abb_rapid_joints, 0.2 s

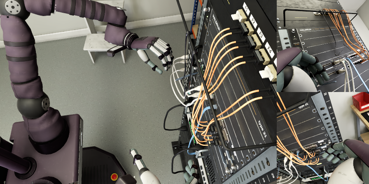R joints -25 -12 -7 103 2 48 52, 510 -139 1299, 6 81 -58, 92 -27 -29, 114, tips 15 -24 137, 21 109 141, 4 109 141, -13 110 136, -28 111 118. L joints 76 12 56 109 84 57 -117, 570 225 1151, 52 -66 -54, -52 26 -82, 24, tips 15 -22 140, 21 -61 140, 4 -61 140, -12 -62 136, -27 -65 121. Torso joints 512. Camera 489 -269 1803, -2 53 -85, 99 -11 -9
T_ROB_R: MoveAbsJ [-24.5,-11.5,-6.9,103.1,1.8,48.1,51.7], vmax, fine, tool0;
T_ROB_R: g_MoveTo 114.2;
T_ROB_R: Set_thumb [15.1,-24.4,137.4];
T_ROB_R: Set_index [21.1,109.2,140.6];
T_ROB_R: Set_middle [3.9,109.5,140.5];
T_ROB_R: Set_ring [-12.6,110.0,135.9];
T_ROB_R: Set_little [-28.1,111.1,118.2];
T_ROB_L: MoveAbsJ [76.4,11.8,56.3,109.3,83.5,57.0,-116.6], vmax, fine, tool0;
T_ROB_L: g_MoveTo 24.3;
T_ROB_L: Set_thumb [14.8,-22.1,139.7];
T_ROB_L: Set_index [21.0,-61.4,140.5];
T_ROB_L: Set_middle [4.2,-61.3,140.1];
T_ROB_L: Set_ring [-12.5,-62.5,136.0];
T_ROB_L: Set_little [-27.3,-65.0,120.7];
Set_torso [511.8];

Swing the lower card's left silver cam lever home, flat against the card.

T_ROB_L: MoveAbsJ [73.6,14.0,56.2,106.7,78.3,55.9,-116.8], vmax, fine, tool0;
T_ROB_L: Set_thumb [14.7,-21.9,138.9];
T_ROB_L: Set_index [21.0,-61.0,139.7];
T_ROB_L: Set_middle [4.2,-61.5,140.2];
T_ROB_L: Set_ring [-12.5,-62.4,136.1];
T_ROB_L: Set_little [-27.3,-64.3,120.7];
